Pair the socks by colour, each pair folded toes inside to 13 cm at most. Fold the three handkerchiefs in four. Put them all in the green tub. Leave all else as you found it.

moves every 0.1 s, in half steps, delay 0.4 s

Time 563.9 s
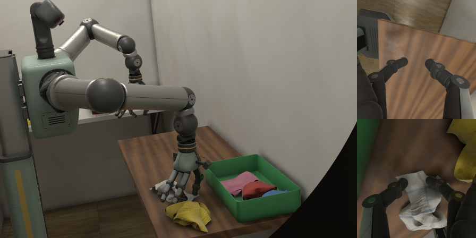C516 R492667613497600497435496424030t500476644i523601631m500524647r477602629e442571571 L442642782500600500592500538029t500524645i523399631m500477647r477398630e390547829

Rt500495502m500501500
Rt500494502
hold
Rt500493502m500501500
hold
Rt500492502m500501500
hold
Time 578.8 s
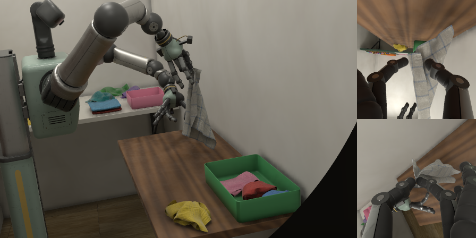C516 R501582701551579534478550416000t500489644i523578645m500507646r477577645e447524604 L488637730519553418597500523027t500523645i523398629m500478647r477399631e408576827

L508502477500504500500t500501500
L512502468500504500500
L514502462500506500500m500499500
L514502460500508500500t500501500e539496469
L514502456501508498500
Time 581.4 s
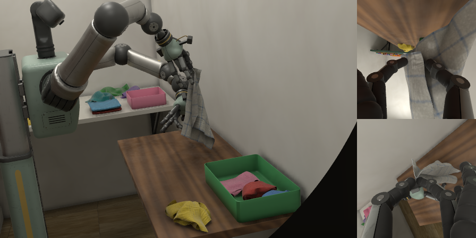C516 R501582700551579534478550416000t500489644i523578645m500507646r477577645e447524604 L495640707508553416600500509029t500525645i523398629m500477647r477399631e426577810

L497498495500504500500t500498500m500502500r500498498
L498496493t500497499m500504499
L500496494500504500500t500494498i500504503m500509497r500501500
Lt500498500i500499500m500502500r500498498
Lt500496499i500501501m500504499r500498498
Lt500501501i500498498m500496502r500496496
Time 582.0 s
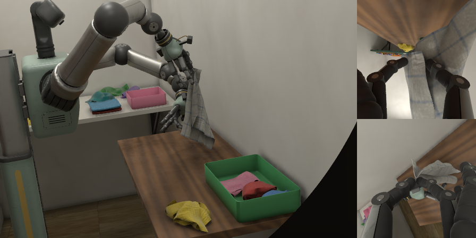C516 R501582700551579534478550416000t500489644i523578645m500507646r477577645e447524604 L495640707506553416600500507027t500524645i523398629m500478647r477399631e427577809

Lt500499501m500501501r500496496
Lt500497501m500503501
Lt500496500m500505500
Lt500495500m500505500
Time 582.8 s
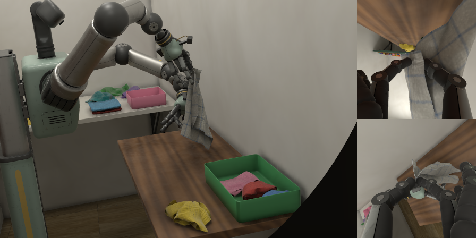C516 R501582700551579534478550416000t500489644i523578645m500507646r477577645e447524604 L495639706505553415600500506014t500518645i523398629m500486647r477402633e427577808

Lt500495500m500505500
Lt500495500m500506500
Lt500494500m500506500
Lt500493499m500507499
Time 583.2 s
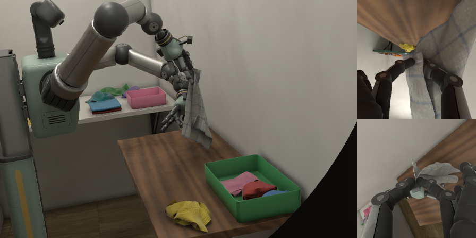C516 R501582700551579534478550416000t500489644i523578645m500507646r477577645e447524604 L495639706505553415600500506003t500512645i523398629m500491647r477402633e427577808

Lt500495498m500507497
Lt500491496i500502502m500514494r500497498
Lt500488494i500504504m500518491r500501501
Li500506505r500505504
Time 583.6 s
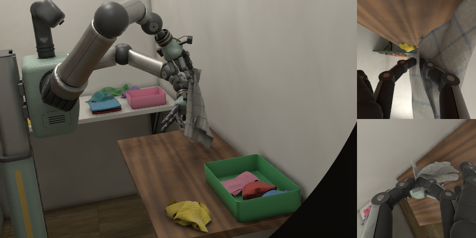C516 R501582700551579534478550416000t500489644i523578645m500507646r477577645e447524604 L495639706505553415600500506000t500510646i523398629m500493649r477402633e427577808

Li500506505r500507506
Li500506505r500507505
Li500507505
Li500507505r500502501
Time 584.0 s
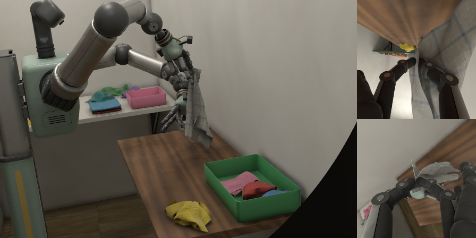C516 R501582700551579534478550416000t500489644i523578645m500507646r477577645e447524604 L495639706505553415600500506000t500508646i523400631m500493649r477402633e427577808

Li500507504
Li500507504r500498499
Li500507504
Li500507504
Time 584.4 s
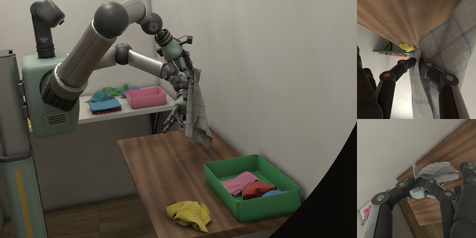C516 R501582700551579534478550416000t500489644i523578645m500507646r477577645e447524604 L495639706505553415600500506000t500508646i523408638m500493649r477412641e427577808

hold
L497496505501500498500
R498498499501504502500 L494492515503496495500i500502501
R498498499503508503500 L492486525508492492500
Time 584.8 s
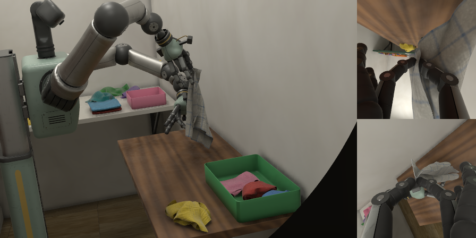C516 R501582700551579534478550416000t500489644i523578645m500507646r477577645e447524604 L495639706505553415600500506000t500508646i523416642m500493649r477413641e427577808

R498498499503510505500 L492482531509492490500
R501498498503510505500 L491480533511490490500
R502500499503512505500 L490478537513488489500
R501500496502512507500 L489474541514488487500i500501500
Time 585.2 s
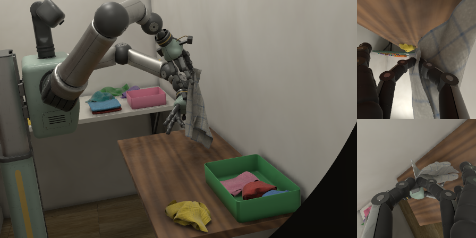C516 R501582700550580533476550417000t500489644i523578645m500507646r477577645e448524604 L495639708508555417600498508000t500508646i523420645m500493649r477412641e425575811

R501500498504514507500 L489474543514488487500e464464526
R501500498504516507500e499496512 L488472545518486488500i500501500
R503502497506518508500 L488468545521486491500
R503502497506520510500 L488466545522486493500
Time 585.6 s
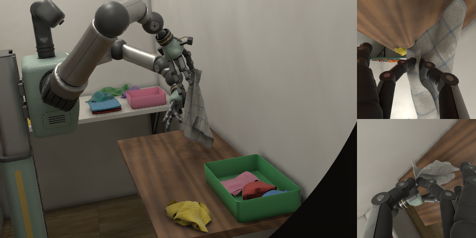C516 R501583700550581531467551420000t500489644i523578645m500507646r477577645e448523606 L494634716519560423598489516000t500508645i523421645m500493649r477412641e418569817

R505508497506520510500 L488466546524486496500
R505510497506520510500 L490464545526484496500
R505512495508522510500 L491462543528484497500
R503514495508522510500 L492460539530486497500
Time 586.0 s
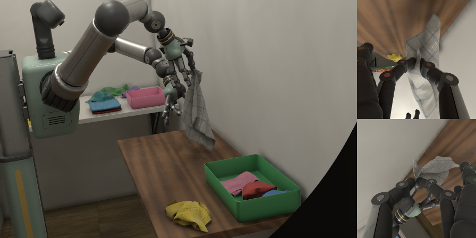C516 R502583699549583528455552427000t500489644i523578645m500507646r477577645e448523608 L492629726532568434595478523000t500508645i523422645m500493649r477412641e411560821

R503514497508524508500 L490460537530486497500m500519491
R503516497506524508500 L491460533530488497500
R503518497506522510500 L492460529530488497500e496440466
R505520497506520510500 L495458526527488499500e500440459
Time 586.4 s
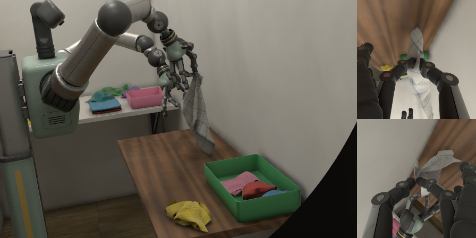C516 R504586699546585525440551438000t500489644i523578645m500507646r477577645e450524610 L491621736541578452591470529000t500508645i523422645m500493649r477412641e406549820

R503522497506520508500 L497460520527488499500
R502522499505518505500 L498464516525490500500
R502520499503516505500 L501468511522492504500
R502520499502514507500 L502470509519492507500
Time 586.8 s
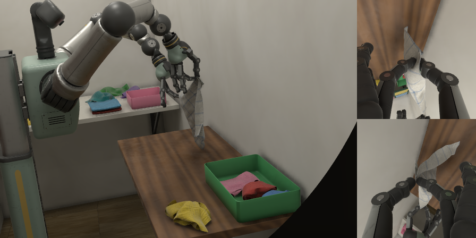C516 R505590698544587522427549452000t500489644i523578645m500507646r477577645e453525612 L490613744546585474587462530000t500508645i523422645m500493649r477412641e404536814

R502522499503512505500e508504508 L500474508517492506500
R501520498503510505500 L500476506515494504500
R500516500501510504500 L501478504515494504500
R500514500501508502500 L501480504514494504500
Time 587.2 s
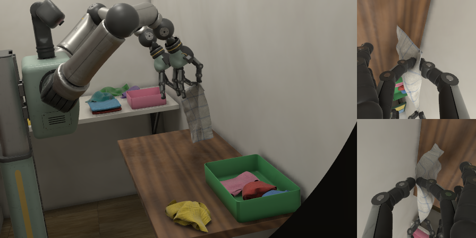C516 R506594698543588519419547464000t500489644i523578645m500507646r477577645e455526614 L490606748546588492586458529000t500507645i523422645m500493649r477412641e406527805

R500514500501506502500 L499484502509496504500
R499510498501506502500 L498488499508498502500
R498502499
hold
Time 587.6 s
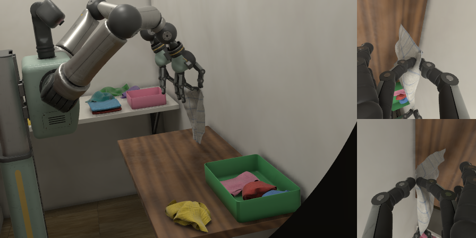C516 R507599697541590517415544471000t500489644i523578645m500507646r477577645e456527615 L491601749543590505586458528000t500507645i523422645m500493649r477412641e408522796

hold
R498498501
hold
hold
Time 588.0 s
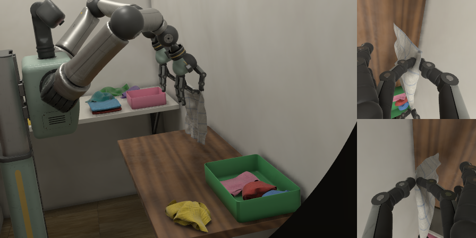C516 R507601697540590516414543474000t500489644i523578645m500507646r477577645e457528615 L491599749541591509586458527000t500507645i523422645m500493649r477412641e408521793

hold
hold
hold
hold
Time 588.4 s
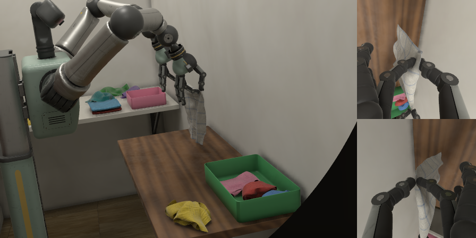C516 R507601697540590516414543474000t500489644i523578645m500507646r477577645e457528615 L491599749542590509586458527000t500507645i523422645m500493649r477412641e408521794

hold
hold
hold
hold
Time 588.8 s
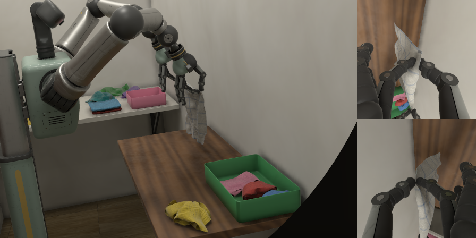C516 R507601697540590516414543474000t500489644i523578645m500507646r477577645e457528615 L491599749542590509586458527000t500507645i523422645m500493649r477412641e408521794

hold
hold
hold
hold
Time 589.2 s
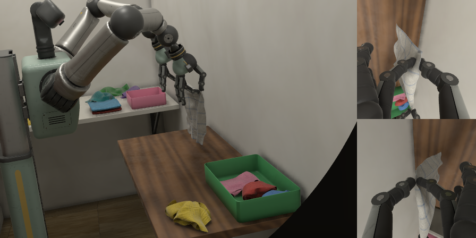C516 R507601697540590516414543474000t500489644i523578645m500507646r477577645e457528615 L491599749542590509586458527000t500507645i523422645m500493649r477412641e408521794

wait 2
R498520501498500501500 L498514499499500502500
R498542501497500503500 L498530499501500504500
R498556499495500505500 L499540502501498504500
R498556499495500505500 L499540502501498504500
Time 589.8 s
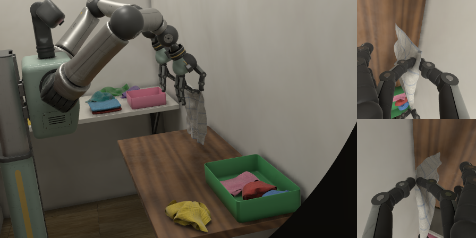C516 R507601697540590516414543474000t500489644i523578645m500507646r477577645e457528615 L491599749542590509586458527000t500507645i523422645m500493649r477412641e408521794

R496550501495500505500 L496536499503500505500
R496542499495502503500e514512518 L492532498503500505500e515510489
R490532497497502503500e509508515 L488528497500500506500e512508493
R483524495498500506500e507508506 L483522495498500506500
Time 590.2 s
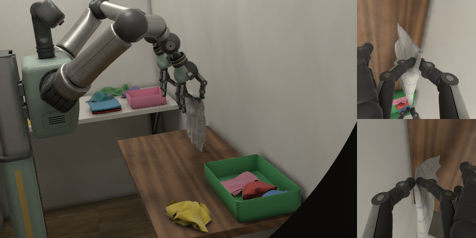C516 R507613697537592513412539473000t500489644i523578645m500507646r477577645e461531618 L491608749538592510588461528000t500507645i523422645m500493649r477412641e412524793

R473520493498500506500 L473516493498500506500
R462516488498500506500 L463514490499500504500
R454514486498500506500 L454514486499500504500
R450512487497500505500 L450514485497500505500
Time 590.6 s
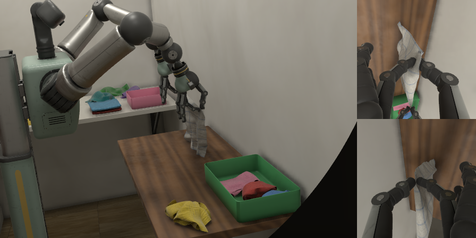C516 R505619697534593511411536473000t500489644i523578645m500507646r477577645e463533620 L489613749534593511589464528000t500507645i523422645m500493649r477412641e414525792

R452516487497500505500 L452518485498500508500
R455520488498500506500 L455522488498500508500
R456526486498500508500 L458526487498500508500
R458528487497500510500e502506499 L458526487498500508500e503506503
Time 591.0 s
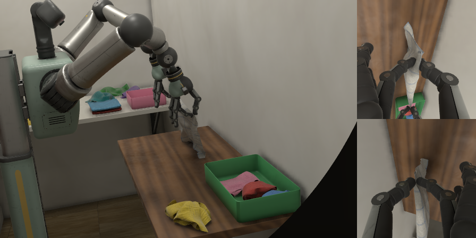C516 R496623694530595509409532472000t500489644i523578645m500507646r477577645e463534618 L480617746531595509590467528000t500507645i523422645m500493649r477412641e413526794

R458528487497500510500 L458528487498500508500e505506503
R458528487498500508500 L458530487496500507500e507510504
R461530490498500508500 L462532488496500509500
R467532491496498507500 L467530491498500508500
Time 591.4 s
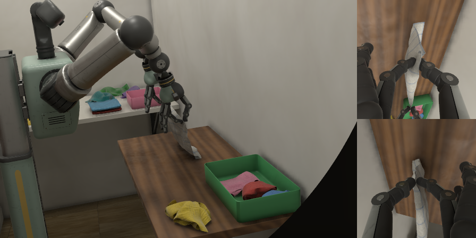C516 R487629691525596508408526472000t500489644i523578645m500507646r477577645e463536616 L471622743526596508592473529000t500507645i523422645m500493649r477412641e414527795

R471530492497500505500 L471530492498500506500
R473528491499500504500 L473528493499500504500
R475528492499500504500 L475528493499500504500
R479526494 L479526493
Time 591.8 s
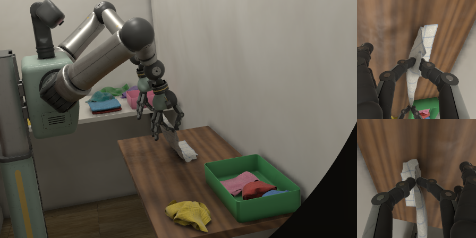C516 R479636689520598506407520471000t500489644i523578645m500507646r477577645e465538616 L463629741520598506593479529000t500507645i523422645m500493649r477412641e416529796

R481524495499500502500 L483524495499500502500
R485522496499500502500 L485522496
R490512497499500502500 L488514497498500501500
hold
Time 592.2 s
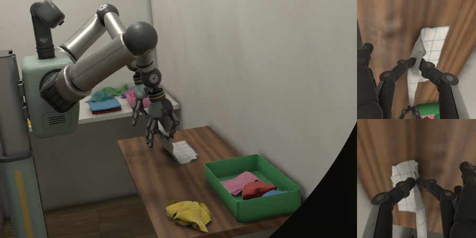C516 R474643687517598505406518471000t500489644i523578645m500507646r477577645e466541617 L458636739518598506594481529000t500507645i523422645m500493649r477412641e418532796

hold
hold
hold
hold
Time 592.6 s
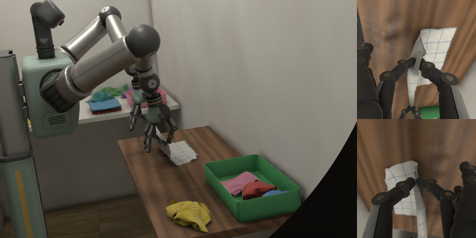C516 R473645686516599505406517471000t500489644i523578645m500507646r477577645e467543617 L456639739517598505594483530000t500507645i523422645m500493649r477412641e419534796

hold
R503502505501500498500 L505502505
R508504508501502496500 L512504509499502502500
R513506512502502494500 L519508513499502504500
R519506515502502494500 L523512514499502504500
R523508516502502494500 L528514518499502504500
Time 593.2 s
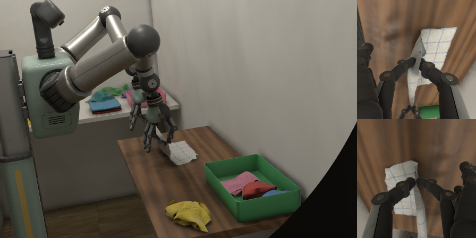C516 R473645687516599505406517471000t500489644i523578645m500507646r477577645e468543617 L457639739517598505594483530000t500507645i523422645m500493649r477412641e419534796

R527510517504502493500e506504516 L532516521499502504500
R530514520504502491500 L538520522499502504500
R534514521503502490500 L542526523499502504500e516518494
R536518522503502490500 L545528524498502506500
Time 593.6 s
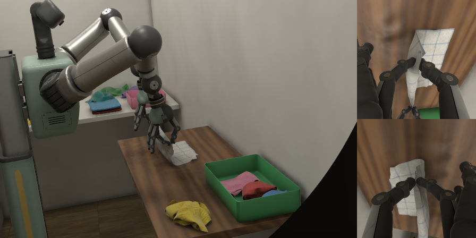C516 R477647690520598506406521473000t500489644i523578645m500507646r477577645e469544620 L462642742514599504595486528000t500507645i523422645m500493649r477412641e421537798

R536518522505502489500 L545528524498502506500
R534518519504500491500 L543530524499502504500
R533516517502500492500 L540528521499500504500
R529516516502500492500 L537526518499500504500
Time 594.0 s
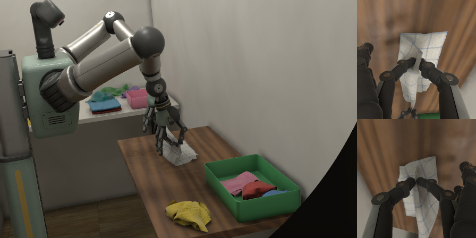C516 R485650694526596508407527475000t500489644i523578645m500507646r477577645e471546625 L471647747510600503596490527000t500507645i523422645m500493649r477412641e424541797

R527516515502500492500 L533524515499500504500
R522514510502500494500 L529522514499500504500
R518510509502500494500 L524518512
L511510507
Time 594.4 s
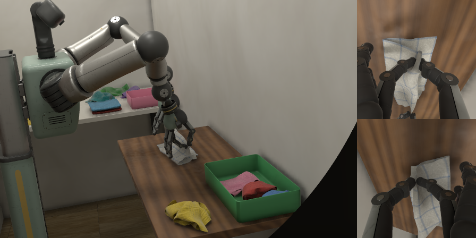C516 R493654698532594510409534475000t500489644i523578645m500507646r477577645e473549628 L481654751505600502596494526000t500507645i523422645m500493649r477412641e428547795

R499500502 L501502502
hold
R498498499
R498496499 L496496499
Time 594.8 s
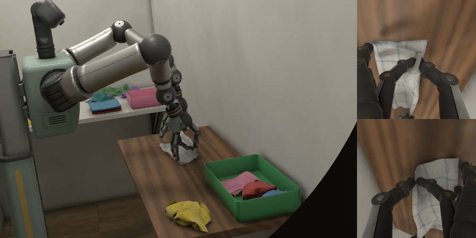C516 R497657700535593511410537476000t500489644i523578645m500507646r477577645e475552630 L486658754503600501596496526000t500507645i523422645m500493649r477412641e431551793

R491490496 L489488495
R481482493499500502500 L479478493501500498500
R473478491 L471470491501500496500
R471476491499500502500 L470468488501500496500
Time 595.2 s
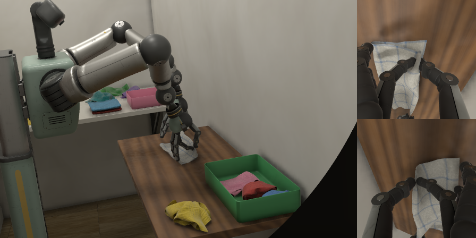C516 R497657700535593511410537476000t500489644i523578645m500507646r477577645e475552630 L486658754504600501596496526000t500507645i523422645m500493649r477412641e430550793

R470478488499500504500e490482491 L468470488501500496500
R468480488e490482491 L464472487501500496500e484476506
R464482487499500504500e492484492 L458472485501500496500
R458482485 L455470482501500496500
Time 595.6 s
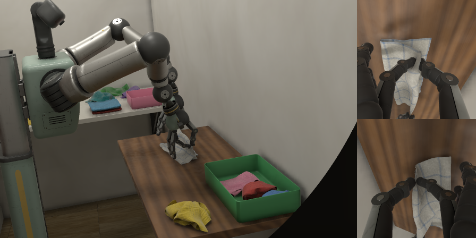C516 R493653698534593511410536476000t500489644i523578645m500507646r477577645e473549628 L481652752506600502596494526000t500507645i523422645m500493649r477412641e427547796

R449484481499500504500 L446470478501500496500
R443484479 L438470476501500496500
R443486479499500504500 L436474477501500496500
R449490481 L443476479
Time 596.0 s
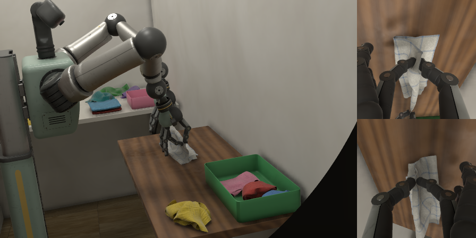C516 R485649695532594510409533475000t500489644i523578645m500507646r477577645e471545626 L473646748509600503596491526000t500507645i523422645m500493649r477412641e423541798

R466496487 L464486487501500498500
R486500496 L487498495
R507508506 L507514504499500504500
R518518511501500498500 L522524512498500506500e514516495
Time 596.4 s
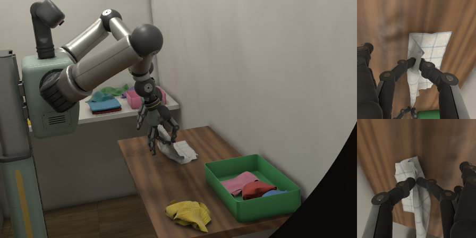C516 R474647691530595510408531475000t500489644i523578645m500507646r477577645e469542623 L460641744512599503596487526000t500507645i523422645m500493649r477412641e419537800

R524524512 L531530516499500504500e516518494
R526522513501500496500 L533534517499500504500
R524520512 L531532514499500504500
R522516512501500496500e507510514 L529526514499500504500
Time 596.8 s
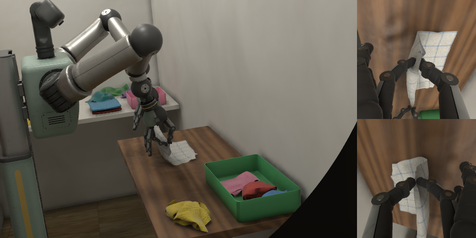C516 R474649691530595510408532475000t500489644i523578645m500507646r477577645e470544624 L461643744511599503596489526000t500507645i523422645m500493649r477412641e420538799

R518514509501500496500 L526524513499500504500
R518512509501500496500 L524524512
R514512508501500496500 L524522510499500502500
R514512508 L524520510499500504500
